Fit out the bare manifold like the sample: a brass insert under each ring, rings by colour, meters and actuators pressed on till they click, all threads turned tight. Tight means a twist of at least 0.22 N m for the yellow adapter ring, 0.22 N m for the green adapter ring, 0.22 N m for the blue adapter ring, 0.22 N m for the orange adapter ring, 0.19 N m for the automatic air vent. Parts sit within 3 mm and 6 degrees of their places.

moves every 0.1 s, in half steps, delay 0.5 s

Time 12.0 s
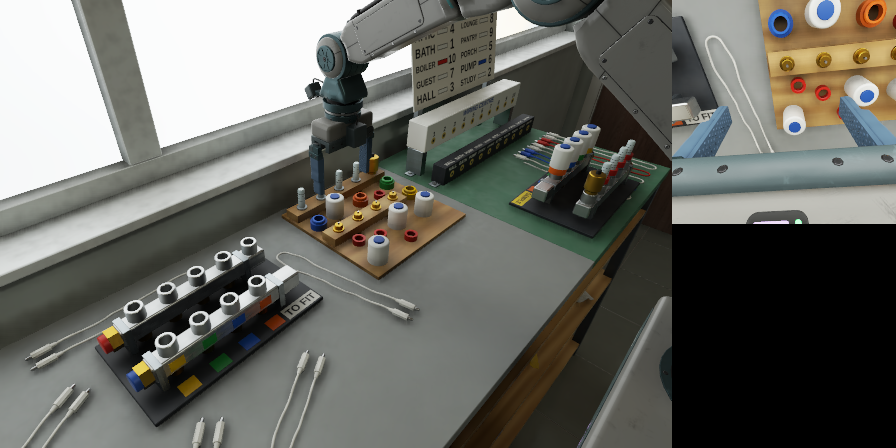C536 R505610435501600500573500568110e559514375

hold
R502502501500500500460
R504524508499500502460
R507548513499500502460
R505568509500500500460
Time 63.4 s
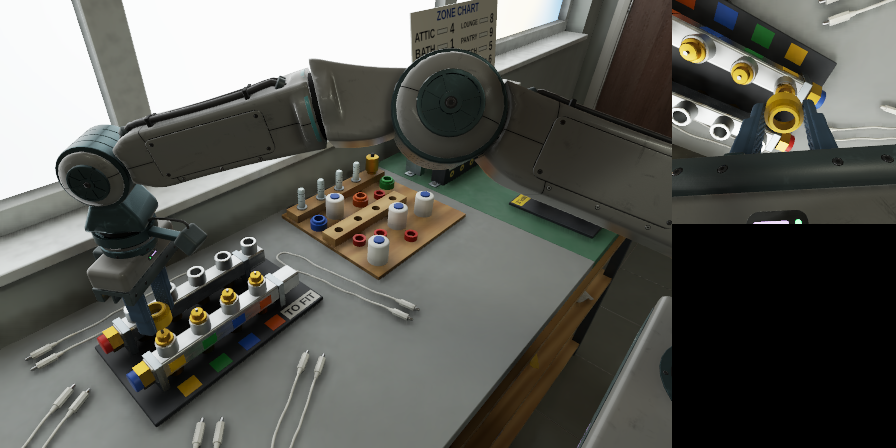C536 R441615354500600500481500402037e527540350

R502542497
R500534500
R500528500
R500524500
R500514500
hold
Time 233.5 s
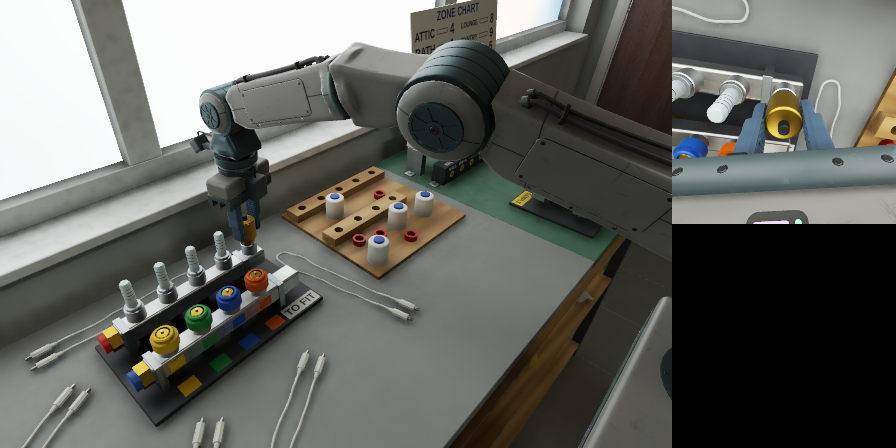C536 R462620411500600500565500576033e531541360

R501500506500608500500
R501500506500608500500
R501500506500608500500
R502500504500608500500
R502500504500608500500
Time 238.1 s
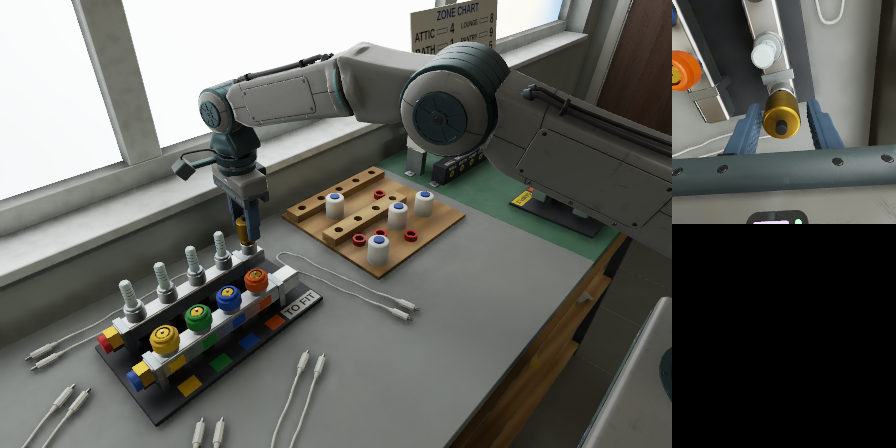C536 R462620411500600500431500572045e534542365

R499498502
hold
R499498502502524501500
R499498502502566501493
R499498502500596500504
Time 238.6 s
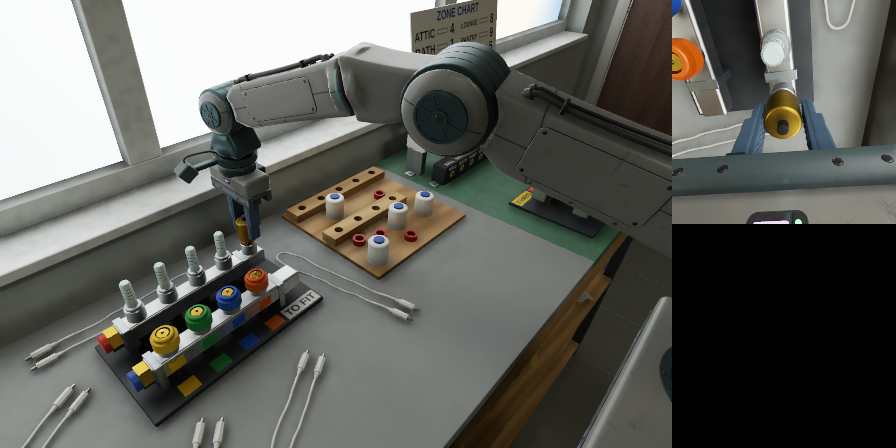C536 R462620411500600500430500571033e534542364

R499498502500606500500
R498498503500608500500
R498498503500608500500
R498498503500608500500
R498498503500608500500
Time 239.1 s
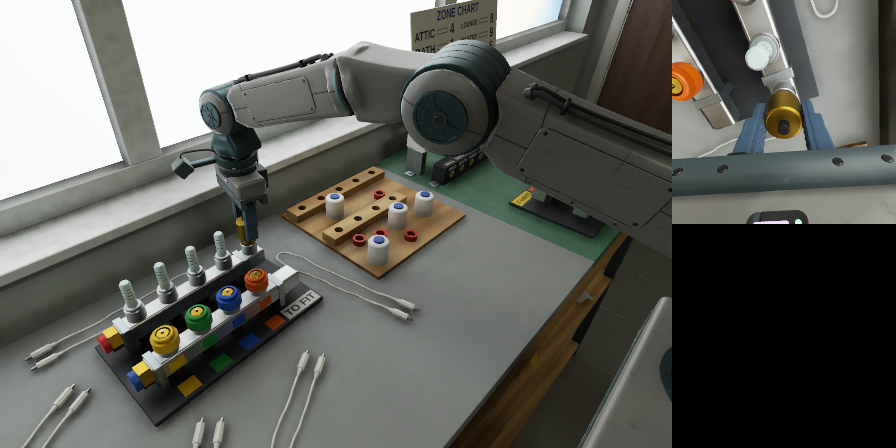C536 R462620411500600500463500593033e533541363

R498498503500608500500
R499498504500608500500
R499498504500608500500
R499498504500608500500
R499498504500608500500
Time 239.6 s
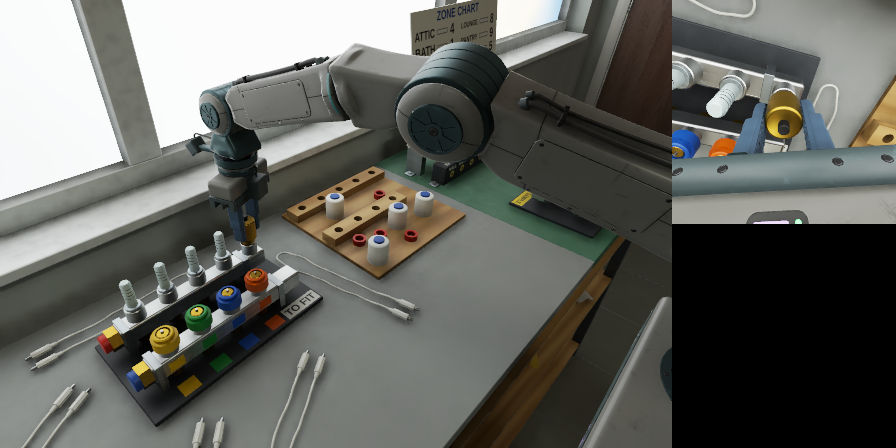C536 R462620411500600500557500582033e531542360

R501498506500608500500
R501498506500608500500
R501498506500608500500e492512491
R502498504500608500500
R502498504500608500500
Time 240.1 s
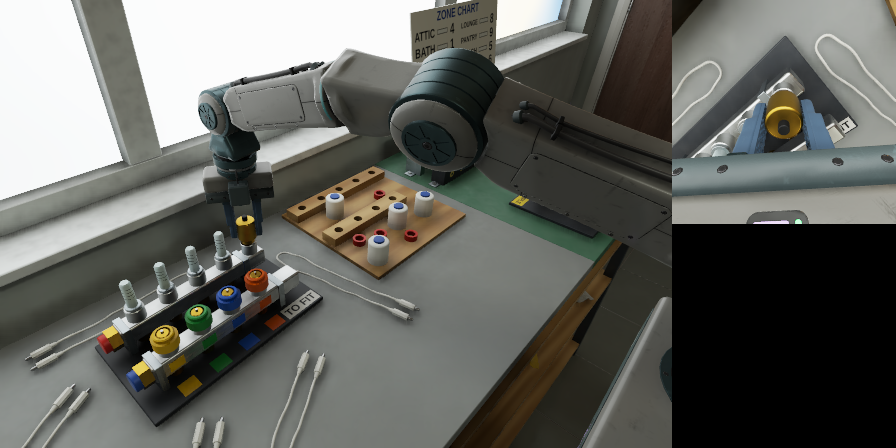C536 R462620411500600500600500498033e530543358

R502498504500608500500
R503498505500608500500
R505498504500608500500
R503498502499608502500
R503498502499584502500
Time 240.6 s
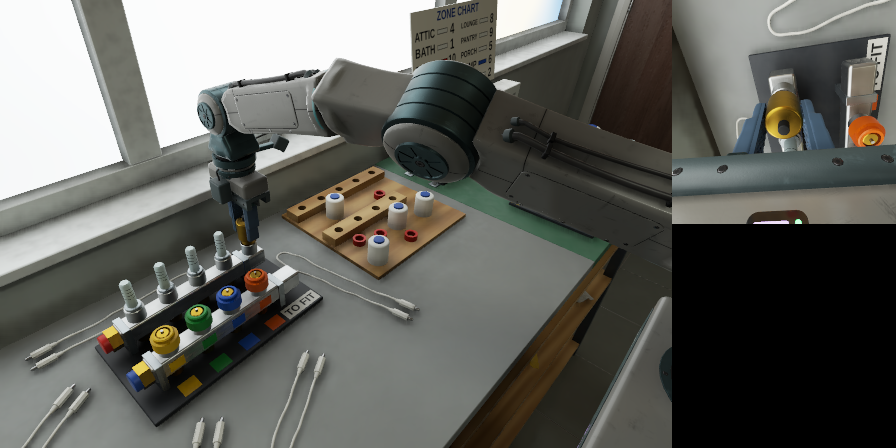C536 R461620411500600500553500415033e528545355

R503498502500542500500
hold
hold
R503498502498502499512
hold
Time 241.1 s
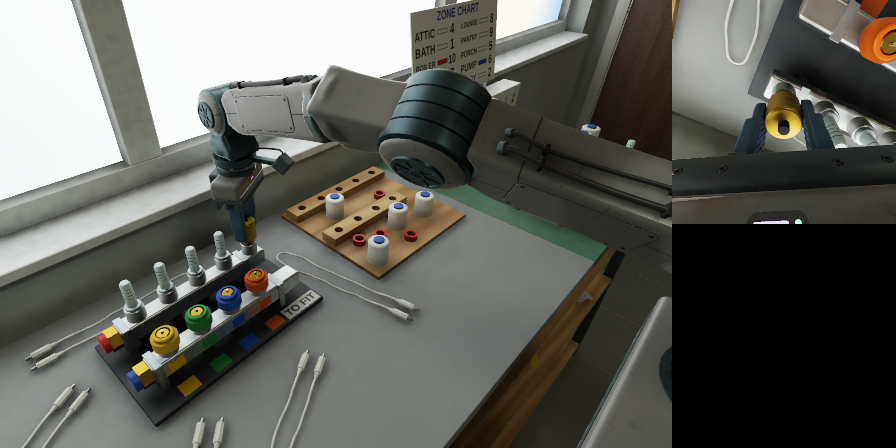C536 R461621411500600500465500406033e527546354

hold
hold
R501500498500492500500
R503500500500456500500
R500500500502418501500
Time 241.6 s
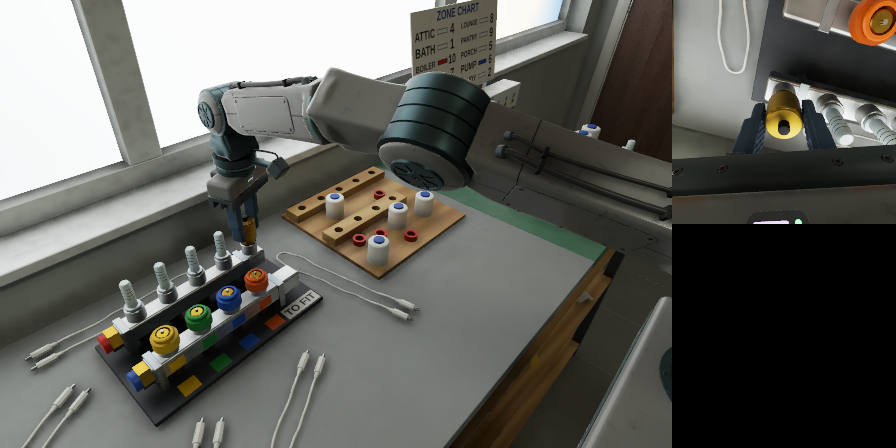C536 R461620411500600500460500408045e527547354

R499498502502398501500
R500498500500394500500e502498504
R502500501500394500500
R500502500500392500500
R500500500500392500500
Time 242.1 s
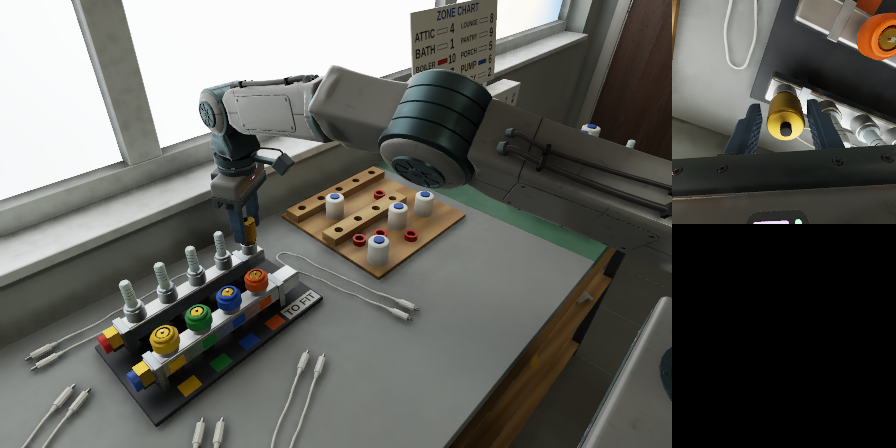C536 R462620411500600500490500401045e527546355

R500498500500394500500
R500498500500394500500
R500498500500394500500
R500500500500394500500
R502500501500394500500
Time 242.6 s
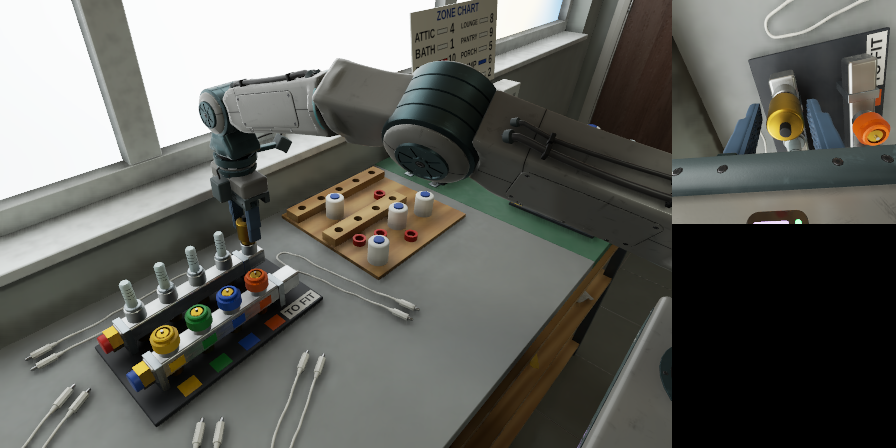C536 R462621411500600500577500437045e528545356

R500500500500394500500
R500500500500394500500
R500498500502394501500
R500498500502394501500
R501498498500394500500e502498504
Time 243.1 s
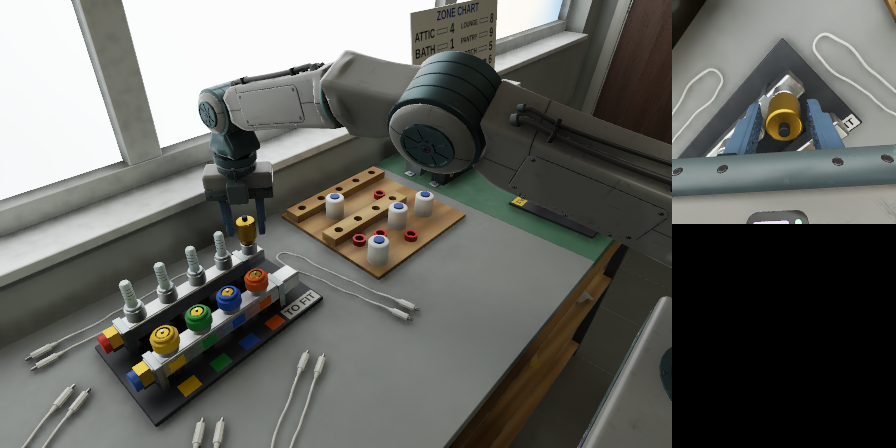C536 R462620411500600500596500529045e530543359

R502502501500394500500
R500502500500394500500
R502498501501394498500
R500498500501392498500
R500500500500400500500
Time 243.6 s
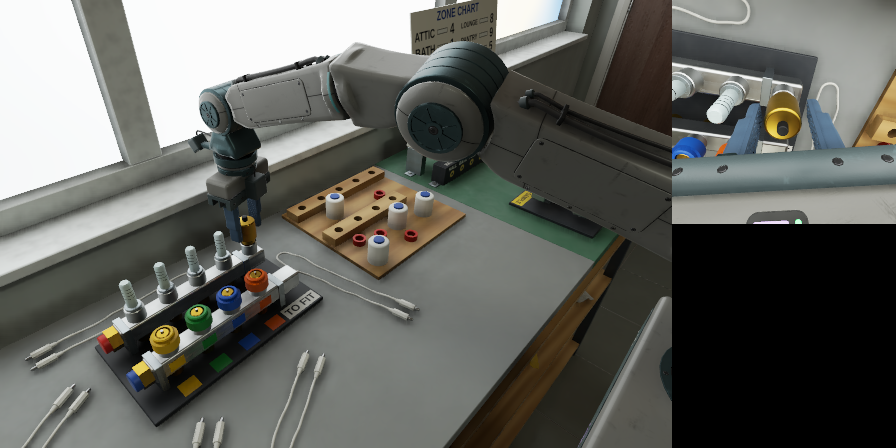C536 R462620411500600500529500596045e532541361

R500500500500438500500
R500500500502478501500
hold
R500500500500500500500
hold
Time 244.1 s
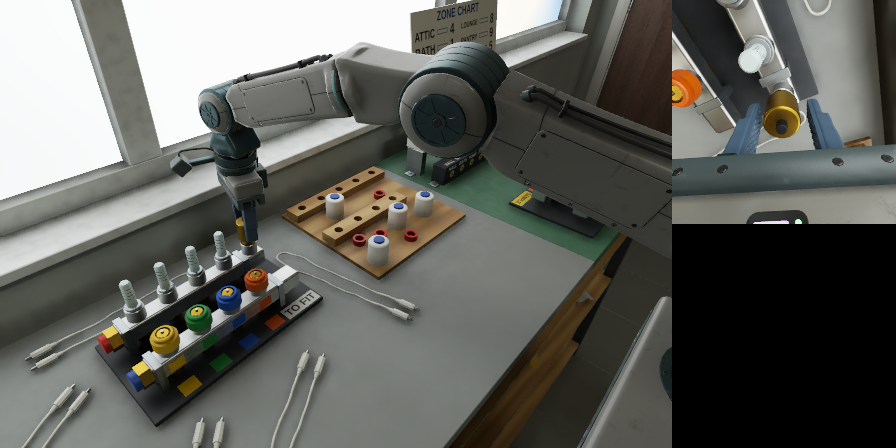C536 R462620411500600500437500578045e533541364

R500500500
R501498498500500500483
hold
R500500500
hold
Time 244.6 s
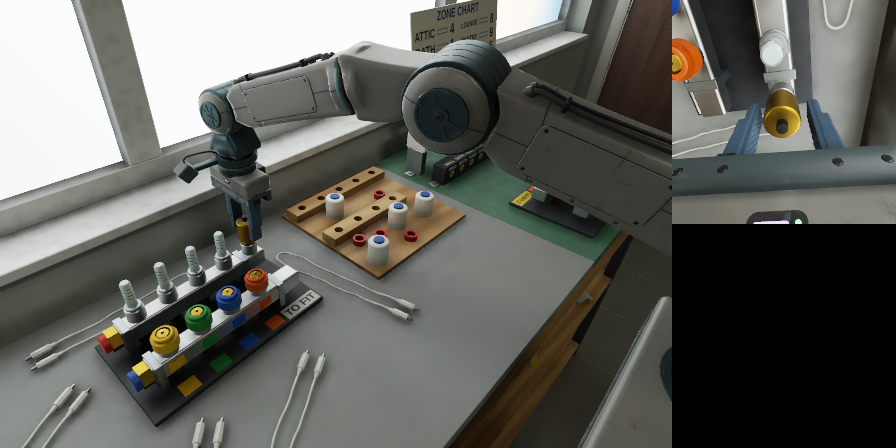C536 R462620411500600500430500571045e534541364

hold
hold
R499500502500508500500
R499500502499544502493
R499500502499582502504
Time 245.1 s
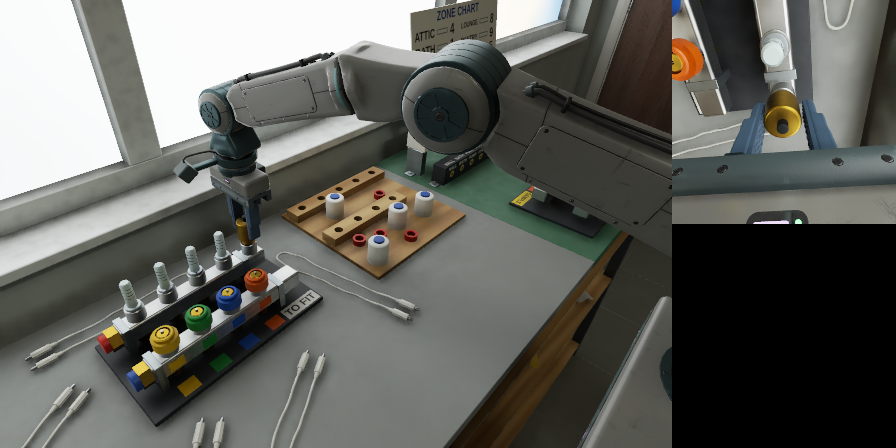C536 R462620411500600500430500571033e534541364

R499500502500602500500
R499500502500606500500
R498500503500608500500
R498500503500608500500
R498500503500608500500
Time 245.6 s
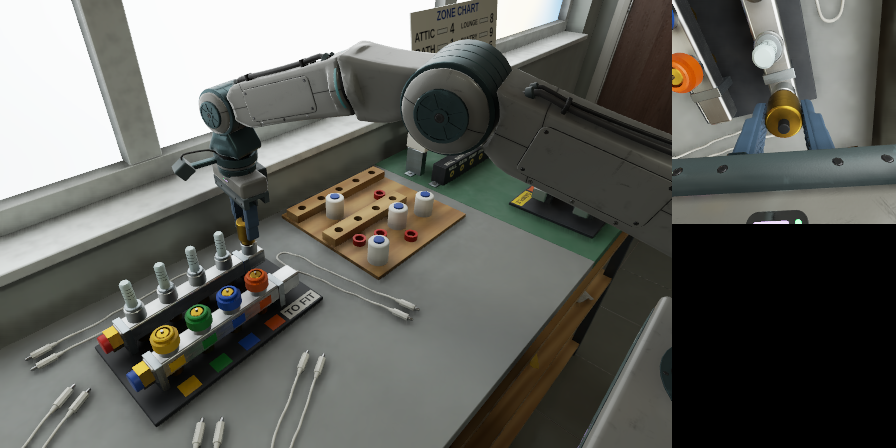C536 R462620411500600500454500589033e533541364

R498500503500606500500
R499500504500606500500
R499500504500608500500
R499500504500608500500
R499500504500608500500
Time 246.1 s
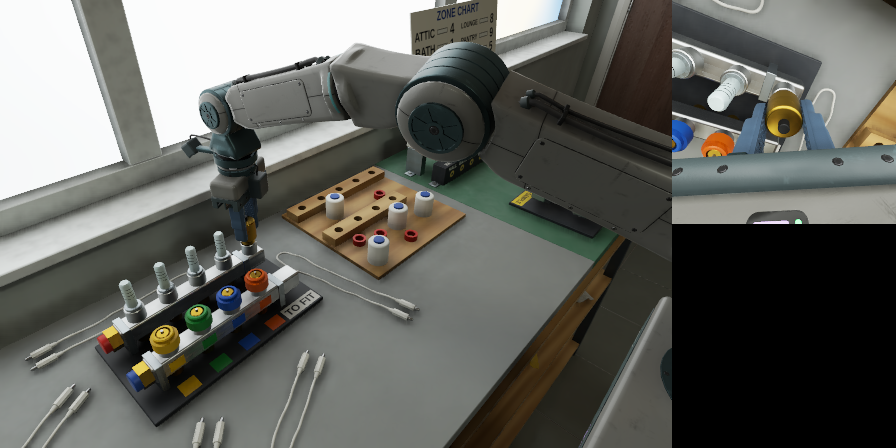C536 R462620411500600500548500588033e532542361

R499500504500608500500e491510488
R501500506500606500500
R501500506500606500500
R502500504500608500500
R502500504500608500500
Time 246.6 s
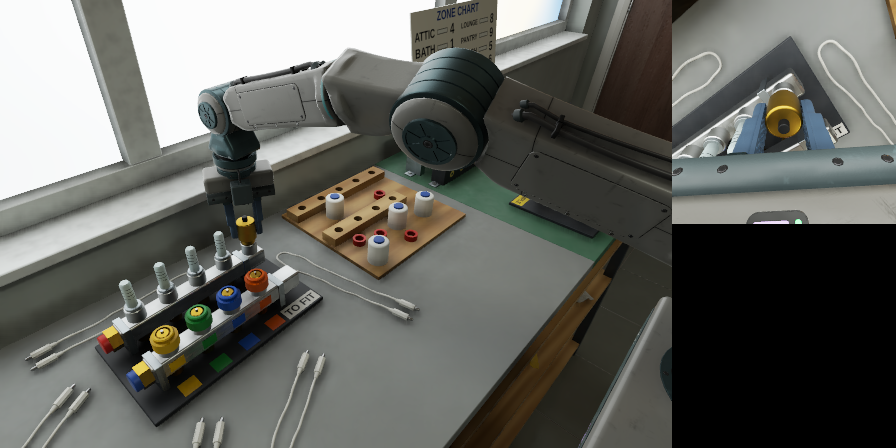C536 R462620411501600500600499509033e530543358

R502500504500608500500
R502500504500608500500
R502500504500604500500
R503500502500588500500
R503500502500570500500
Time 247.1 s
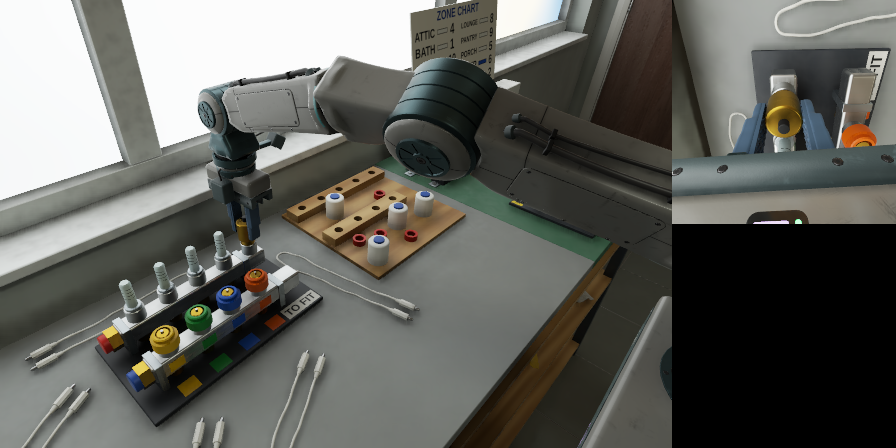C536 R461620411500600500571500429033e528544356

R503500502498562499500
R503500502498556499500
R502500504498536499500
R502500504500516500500
hold
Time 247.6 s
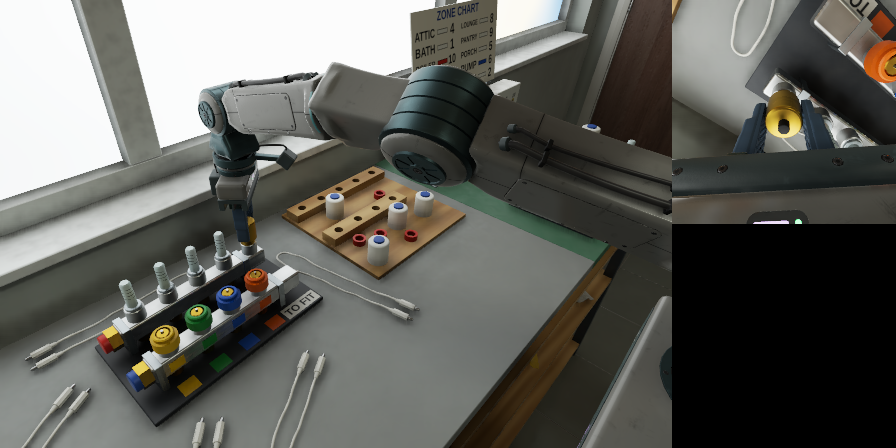C536 R461620411500600500486500401033e527545354

R500500503
R500500503500504500510
R500500503500504500509
R502496501
R500480500
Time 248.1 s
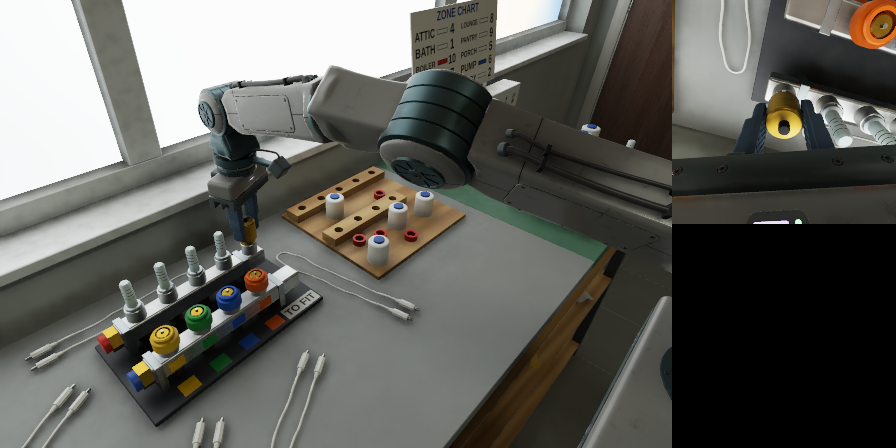C536 R462620411500600500462500408033e527546354

R503460500
R512444501500498500500e506468489
R529438502500492500500e508450481
R561450507499468502500
R593468512500442500500
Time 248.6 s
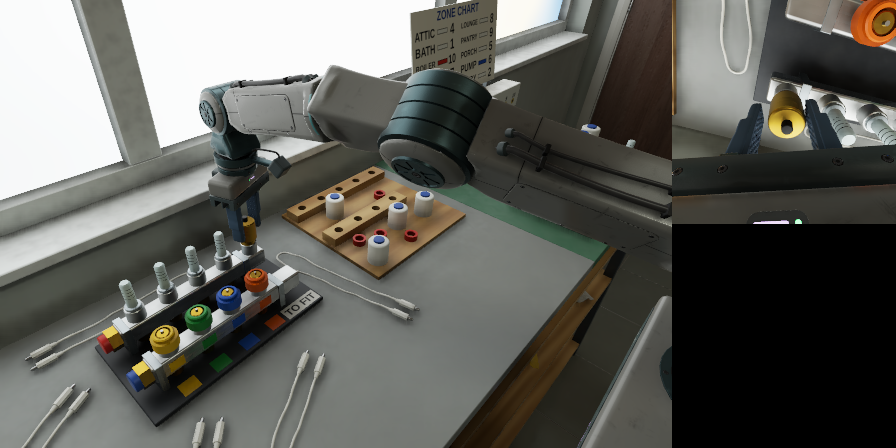C536 R462619411500600500460500408042e527545354

R605488512500424500500
R601502511500416500512
R593512512501414498500
R588516511501416498500
R585522511498416499500
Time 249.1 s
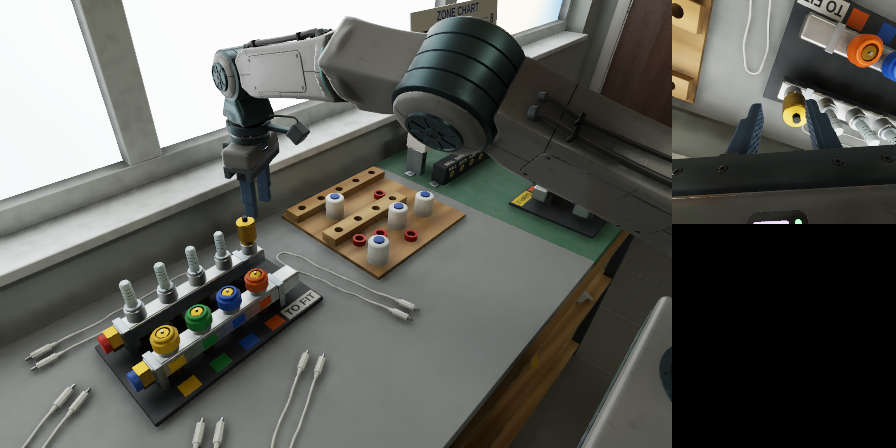C536 R474606413500600500482500402042e531529349

R583526512500414500500
R584532513501414498500
R584540510501416498500
R578554511500420500500
R570564512500426500500
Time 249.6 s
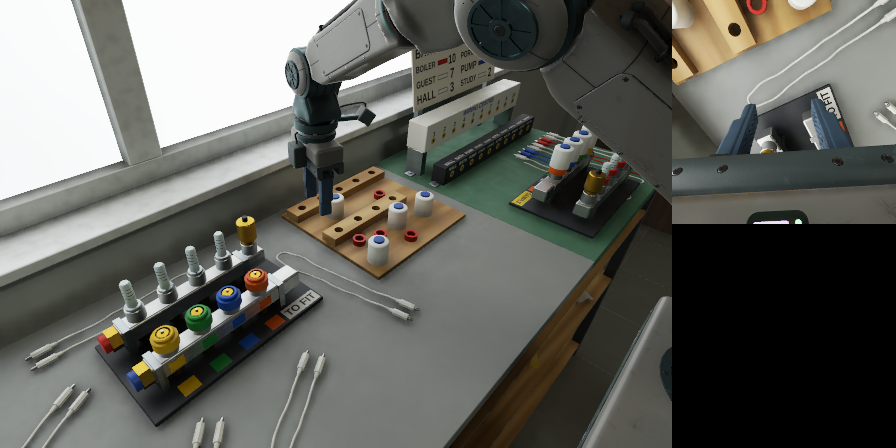C536 R499609416500600500555500417054e543512350

R546560506500446500500
R522548502500466500500
R507526501500484500500
hold
hold
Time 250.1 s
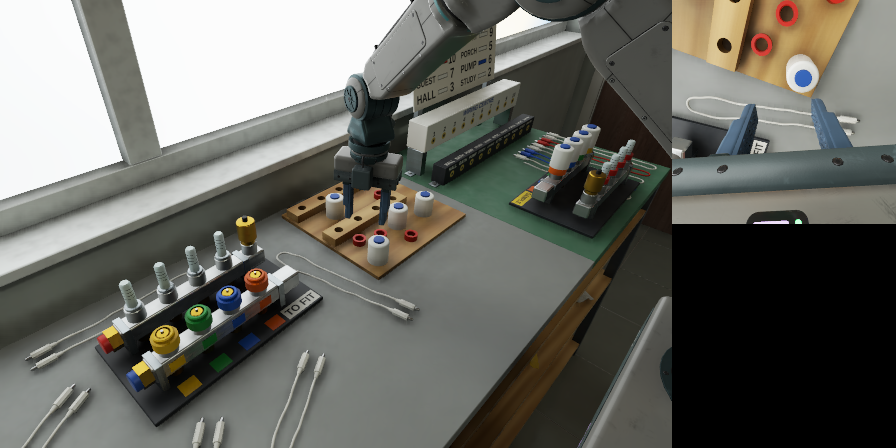C536 R520622419500600500597500477054e553506359

hold
R502522501
R506544502
R503548502
R502536501
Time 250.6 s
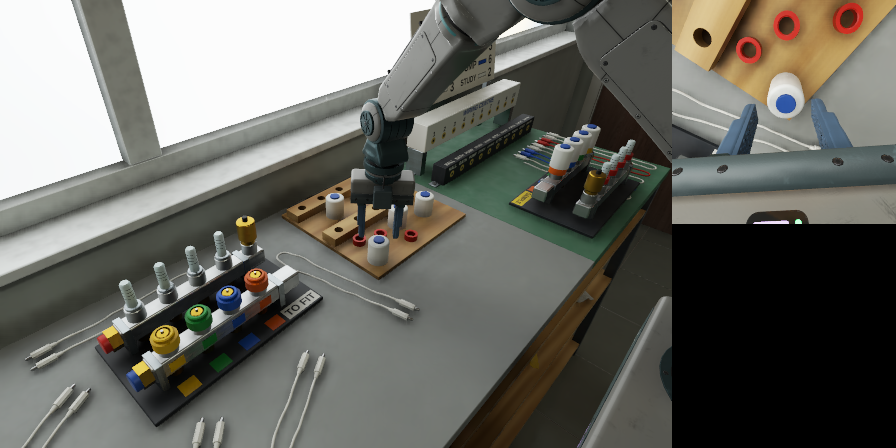C536 R523628419500600500600500493054e554508363

R500520500
hold
hold
hold
R500500500500500500460
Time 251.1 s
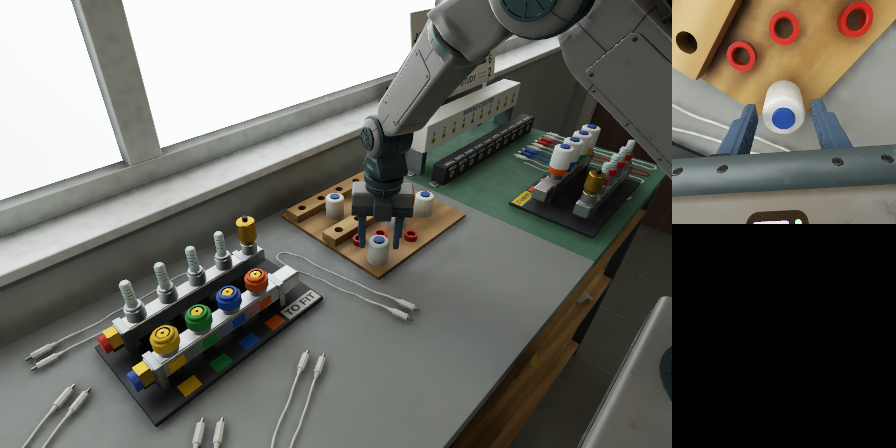C536 R524637420500600500600500492054e552513366

R500500500500500500460
R500500500500500500460
R500500500500500500490
R498488499500500500490
R495466496500500500490
R484440485500496500500
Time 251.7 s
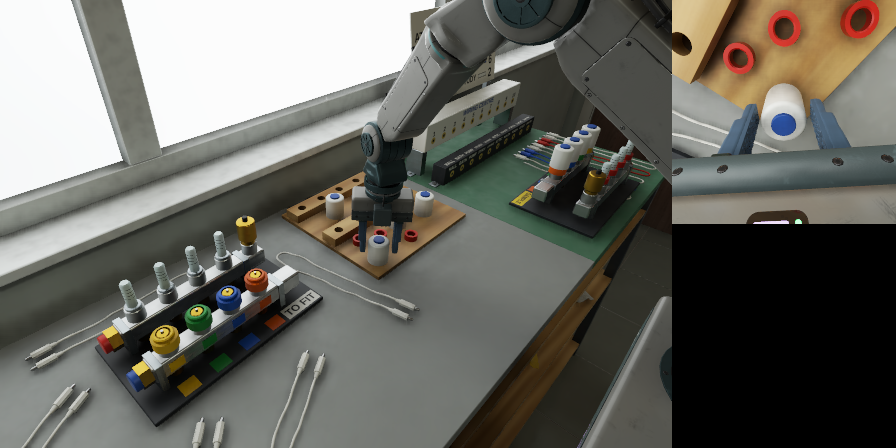C536 R524638420500600500600500492040e551514367

R467414471500492500500e502458448
R443406455501488498500e498458438
R425414441501484498500e497468439
R414428432498482499500e491480444
R407440427498480499500
R403448423500478500500
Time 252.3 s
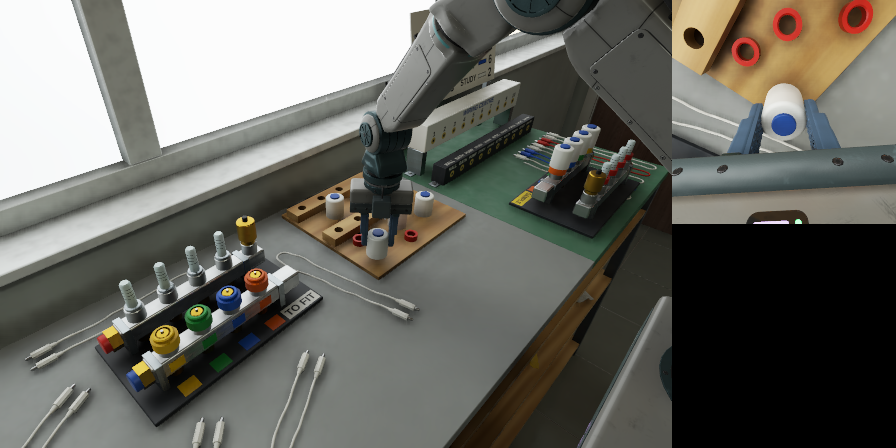C536 R521629418500600500600500494040e553507360

R400458421500478500500
R398466422499478502500
R397474421499478502500
R396478418500478500500
R395484417500478500500
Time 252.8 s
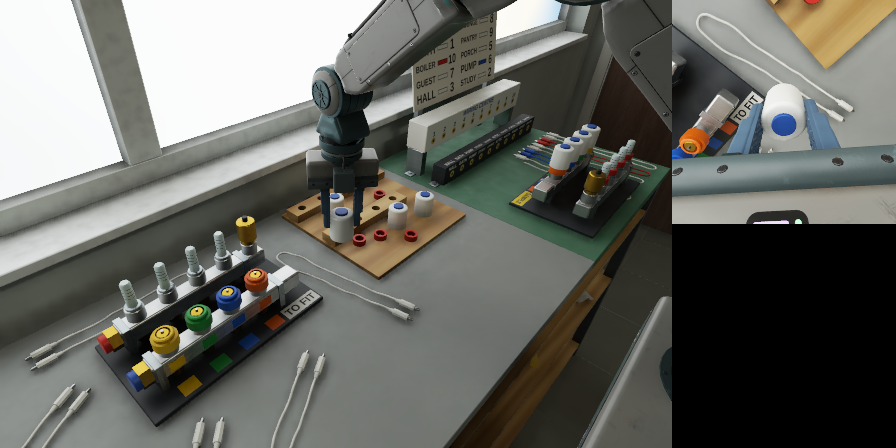C536 R499608401501600500599499510040e550502345

R394492419500478500500
R395502420500480503500
R397514421500482503500
R404526424499484502500
R423538442500488500500
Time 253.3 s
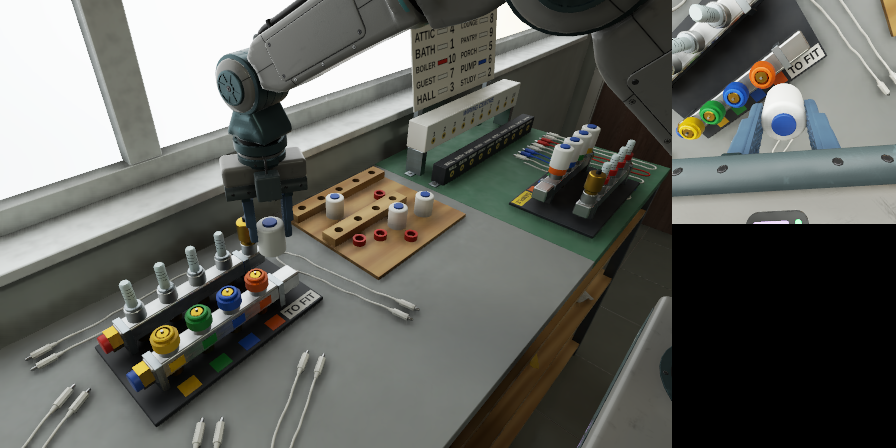C536 R472600379501600500595499530040e540509337

R453542466500492500500
R478532485
R495514496499498502500
R500502500
hold
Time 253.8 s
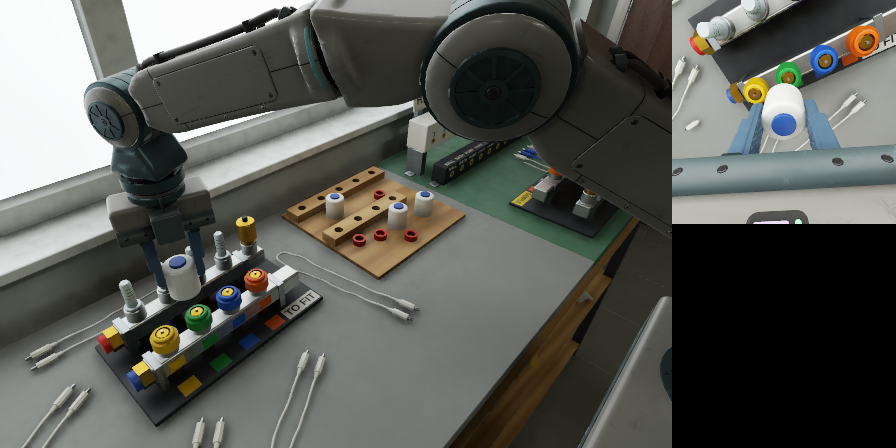C536 R445604358501600500589499546040e526530332

hold
R501516498
R502530497
R502534497
R501526498
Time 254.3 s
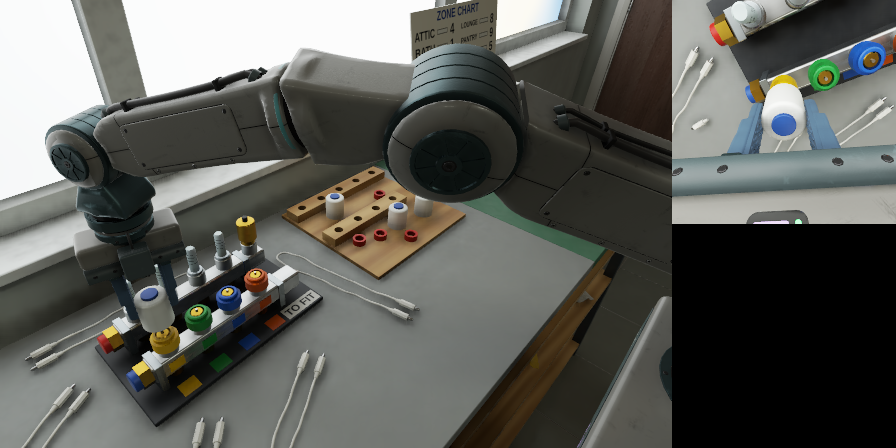C536 R441610355501600500587500549040e524535332

R500522500
R500524500
R500526500
R500536500500500500500
R500538500
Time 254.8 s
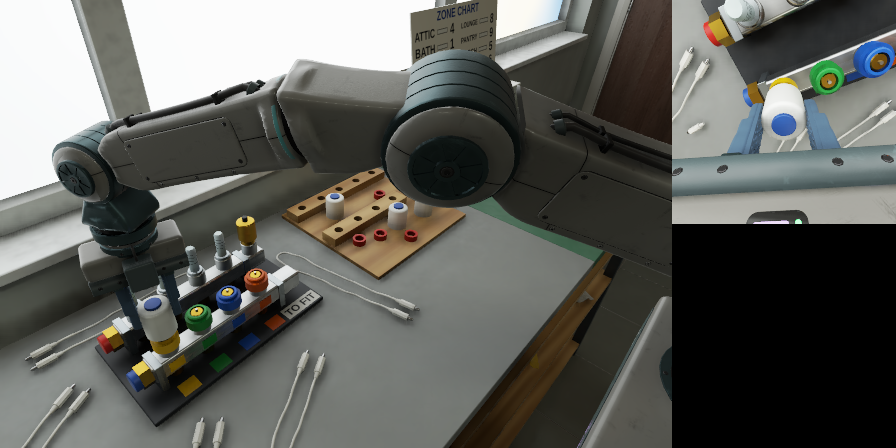C536 R441616354501600500587499549040e524537332

hold
hold
R500518500
R500504500
R500498500
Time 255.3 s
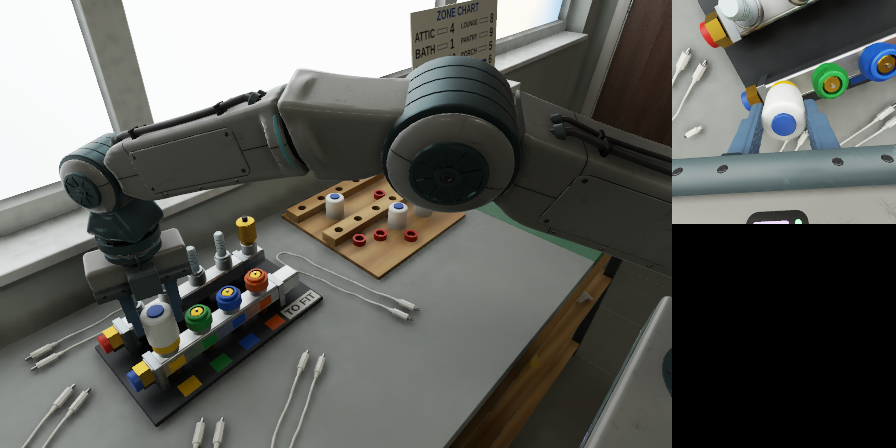C536 R441617354499600500587500549040e523538332

R500494500
hold
hold
R500494500500500500510
hold
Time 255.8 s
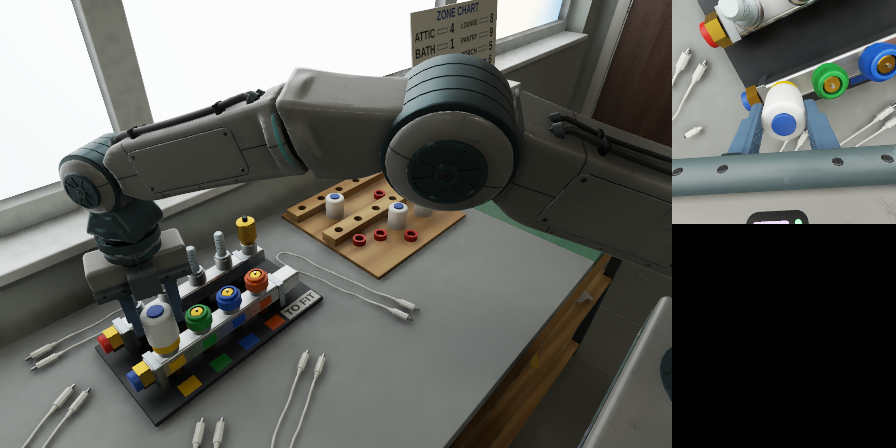C536 R441617354500600500587500549040e524537331

hold
hold
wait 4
R502490501
R503468500
R505446504
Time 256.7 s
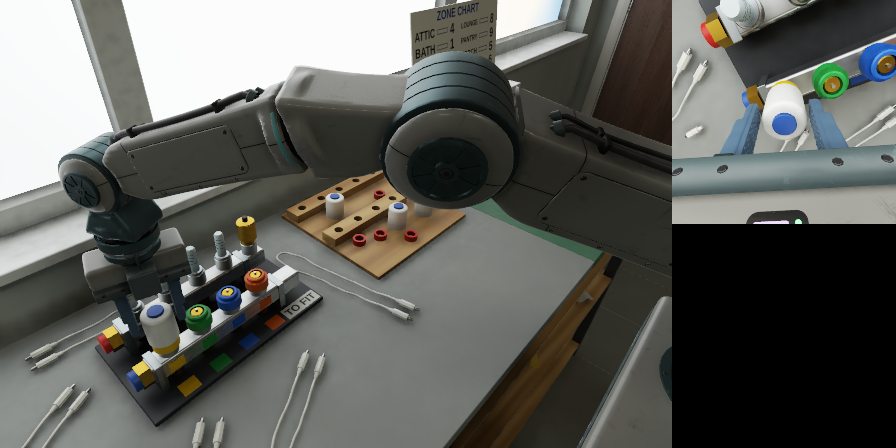C536 R441616354499600500587500549050e524536331

R509430512
R521430537
R541446571503496500500
R557464599503494500500
R564480609502494501500
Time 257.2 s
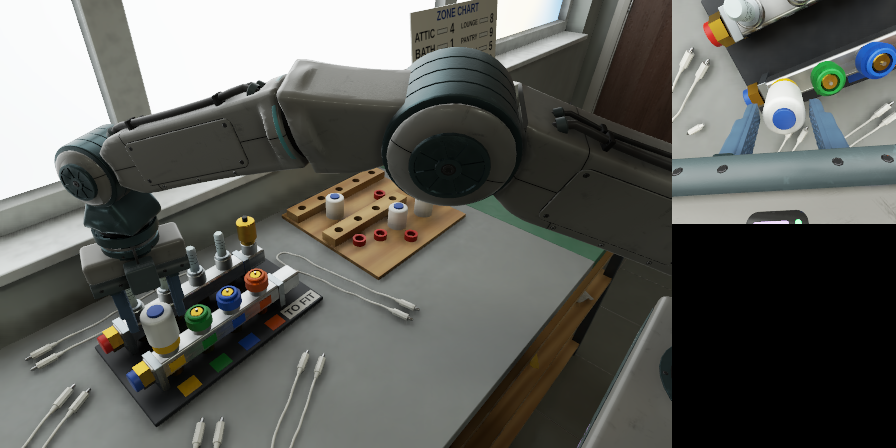C536 R441612354500600500587500549050e525533331

R568492615503492502504
R568500614505492504500e532468540
R566506613506490502500
R565510615504490501500
R565514615503490502500
